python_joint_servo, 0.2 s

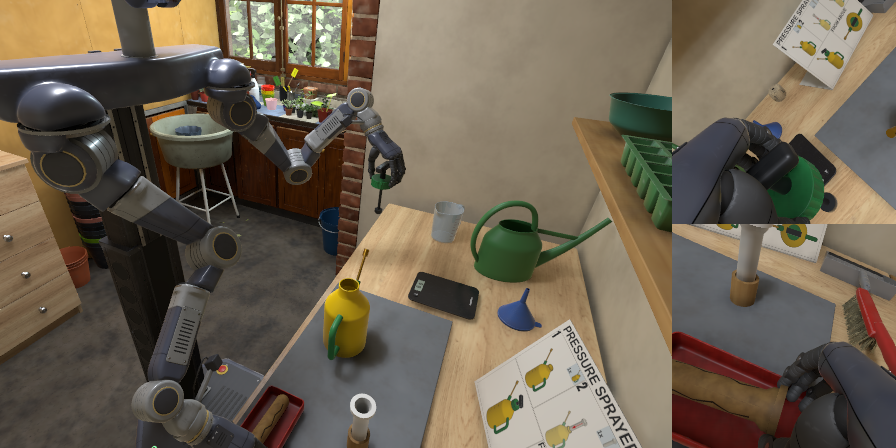R joints -34 40 119 77 4 -70 -82, 436 -265 58, 1 32 -95, 100 -1 0, 44, tips 16 17 124, 20 79 126, 4 73 126, -12 68 122, -27 70 109. L joints 65 48 -30 98 53 -104 -23, 457 413 410, 0 0 -100, -97 26 0, 56, tips 15 -13 124, 21 -83 126, 4 -83 125, -13 -76 121, -28 -78 109. Torso joints 752. Base. Camera 735 -578 855, -33 79 -51, 91 42 5
right.servo_j([-0.586, 0.702, 2.068, 1.339, 0.069, -1.223, -1.429])
right.gripper.move(0.044)
right.move_thumb(0.016, 0.017, 0.124)
right.move_index(0.020, 0.079, 0.126)
right.move_middle(0.004, 0.073, 0.126)
right.move_ring(-0.012, 0.068, 0.122)
right.move_little(-0.027, 0.070, 0.109)
left.servo_j([1.126, 0.835, -0.521, 1.706, 0.920, -1.809, -0.403])
left.gripper.move(0.056)
left.move_thumb(0.015, -0.013, 0.124)
left.move_index(0.021, -0.083, 0.126)
left.move_middle(0.004, -0.083, 0.125)
left.move_ring(-0.013, -0.076, 0.121)
left.move_little(-0.028, -0.078, 0.109)
torso.move(0.752)
base.move(0.000, 0.000, 0.000)

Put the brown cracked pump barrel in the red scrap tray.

right.servo_j([-0.592, 0.701, 2.073, 1.336, 0.076, -1.212, -1.435])
right.gripper.move(0.048)
right.move_thumb(0.015, 0.015, 0.124)
right.move_index(0.021, 0.081, 0.126)
right.move_middle(0.004, 0.076, 0.126)
right.move_ring(-0.012, 0.071, 0.122)
right.move_little(-0.027, 0.074, 0.109)
left.gripper.move(0.041)
left.move_thumb(0.019, -0.049, 0.115)
left.move_index(0.020, -0.060, 0.121)
left.move_middle(0.005, -0.070, 0.123)
